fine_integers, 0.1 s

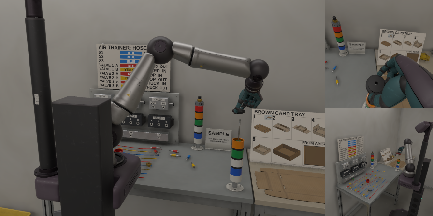R 377 -467 363, 19 38 -90, 90 -45 0, 29, tips 15 14 124, 15 74 125, 6 44 69, -10 41 61, -21 40 55. Base. Camera -801 -381 641, 95 20 -24, 21 -98 1
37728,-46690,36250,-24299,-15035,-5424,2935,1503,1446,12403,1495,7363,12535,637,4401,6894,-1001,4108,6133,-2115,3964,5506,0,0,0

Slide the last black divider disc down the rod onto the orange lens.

37277,-47718,34821,-24336,-15028,-5438,1383,1518,1896,12359,1485,6951,12534,639,4403,6869,-1011,4118,6155,-2107,4010,5454,0,-11,0
